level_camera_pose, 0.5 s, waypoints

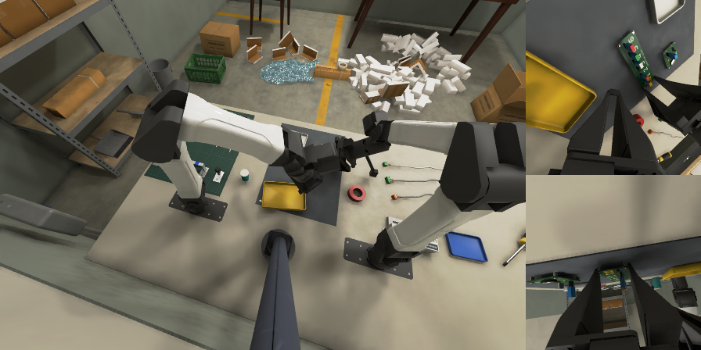R 266 612 386, -69 71 15, -21 0 -98, 39. L 123 540 330, 35 89 30, 78 -46 43, 11. Camera 1448, 0 87 49, 100 0 0
R567653346431571515479500402039 L531635333535589530578454543011

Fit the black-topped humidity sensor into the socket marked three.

R567653346432571516479501402029 L543635340521586547597475503001
